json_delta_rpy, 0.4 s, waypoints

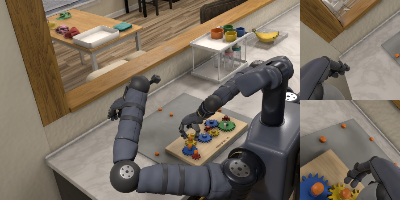R 462 -146 68, 0 0 -100, 99 13 0, 34, tips 15 22 124, 24 71 125, 6 71 125, -10 40 61, -22 40 55. L 540 159 320, 0 0 -100, -99 13 0, 96, tips 15 12 123, 21 -106 124, 4 -106 125, -13 -107 122, -28 -104 102. Base. Camera -274 998 1109, 55 -66 -52, -80 -59 -10

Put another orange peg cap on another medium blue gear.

{"right": {"position": {"x": 14.3, "y": 16.6, "z": 24.3}, "rotation": {"roll": 0.0, "pitch": -0.1, "yaw": 0.7}, "grip": 0.36, "thumb": {"thumb_x": 0.1, "thumb_y": -0.5, "thumb_z": 0.0}, "index": {"index_x": 0.0, "index_y": 0.5, "index_z": 0.0}, "middle": {"middle_x": 0.0, "middle_y": -0.2, "middle_z": 0.0}, "ring": {"ring_x": 0.0, "ring_y": 0.1, "ring_z": 3.7}, "little": {"little_x": 0.4, "little_y": -0.8, "little_z": 4.5}}, "left": {"position": {"x": -0.1, "y": 0.0, "z": 0.0}}, "base": {"forward": -0.1, "left": 0.0, "turn_left": 0.0}}
